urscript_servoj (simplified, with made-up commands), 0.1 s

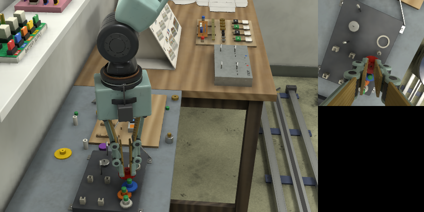R joints -5 32 114 0 33 80, 708 62 74, 0 0 -100, -96 -26 0, 14. Torso joints 28. Base. Camera 542 870 759, 9 -84 -53, -99 -10 0
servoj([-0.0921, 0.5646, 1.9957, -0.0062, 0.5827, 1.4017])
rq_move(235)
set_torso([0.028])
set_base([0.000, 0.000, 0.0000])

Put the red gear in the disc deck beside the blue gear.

servoj([-0.0922, 0.5689, 1.9993, -0.0064, 0.5728, 1.4020])
rq_move(255)
set_base([0.000, 0.000, -0.0001])
